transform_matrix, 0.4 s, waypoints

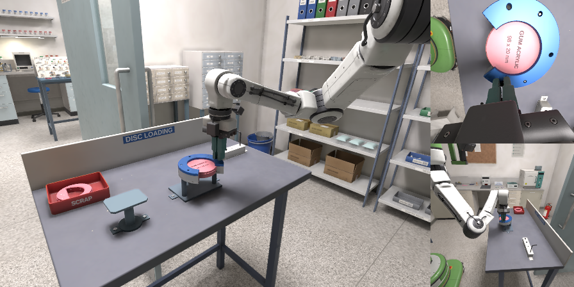R 723 104 120, 0 0 -100, 97 26 0, 8. Base. Camera 179 586 441, 71 -61 -36, -65 -76 2
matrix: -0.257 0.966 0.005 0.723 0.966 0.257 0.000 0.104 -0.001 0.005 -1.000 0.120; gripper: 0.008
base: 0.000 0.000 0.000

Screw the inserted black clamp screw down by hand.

matrix: 0.594 0.805 0.003 0.723 0.805 -0.594 0.005 0.104 0.005 -0.001 -1.000 0.120; gripper: 0.000
